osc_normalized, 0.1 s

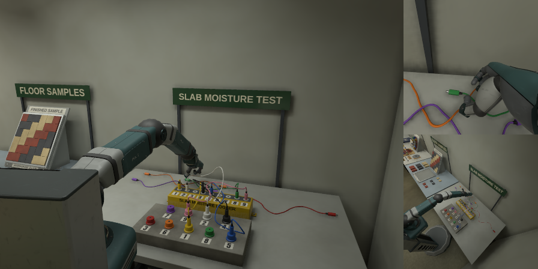R 847 -149 43, 27 31 -91, 75 -66 0, 19, tips 17 23 107, 17 71 108, 6 43 74. Base. Camera -420 -315 597, 96 9 -25, 9 -100 0

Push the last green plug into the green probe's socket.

[0.009, 0.008, -0.006, 0.000, 0.000, 0.000, 0.59, 0.000, 0.000, 0.000, 0.000, 0.000, 0.000, 0.000, 0.000, 0.000, 0.000, 0.000, 0.000]
